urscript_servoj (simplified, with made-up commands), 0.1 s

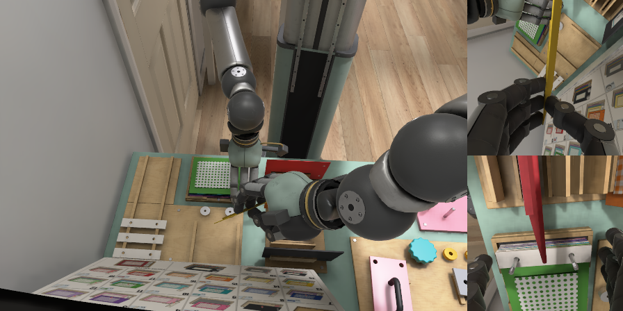R joints -14 7 -25 107 1 -90 13, 340 -107 40, 1 1 -100, 98 20 1, 123, tips 0 -72 146, 23 75 146, 0 69 148, -23 74 146. L joints 82 21 -95 75 -58 26 10, 548 -41 285, -22 -57 -79, 68 49 -54, 0, tips 0 7 144, 23 -6 146, 0 -6 147, -23 -6 147. Torso joints 913. Base. Camera 793 0 783, -55 -17 -82, -26 96 -2
right: servoj([-0.2526, 0.1219, -0.4384, 1.8665, 0.0172, -1.5712, 0.2339])
right: rq_move(6)
right: set_thumb([0.000, -0.072, 0.146])
right: set_index([0.023, 0.075, 0.146])
right: set_middle([0.000, 0.069, 0.148])
right: set_ring([-0.023, 0.074, 0.146])
left: servoj([1.4323, 0.3592, -1.6618, 1.3131, -1.0199, 0.4520, 0.1783])
left: rq_move(255)
left: set_thumb([0.000, 0.007, 0.144])
left: set_index([0.023, -0.006, 0.146])
left: set_middle([0.000, -0.006, 0.147])
left: set_ring([-0.023, -0.006, 0.147])
set_torso([0.913])
set_base([0.000, 0.000, 0.0000])

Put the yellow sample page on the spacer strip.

right: rq_move(0)
right: set_thumb([0.000, -0.076, 0.144])
right: set_index([0.023, 0.074, 0.147])
right: set_middle([0.000, 0.074, 0.146])
left: set_thumb([0.000, -0.006, 0.138])
left: set_index([0.023, 0.001, 0.143])
left: set_middle([0.000, 0.003, 0.143])
left: set_ring([-0.023, 0.002, 0.143])
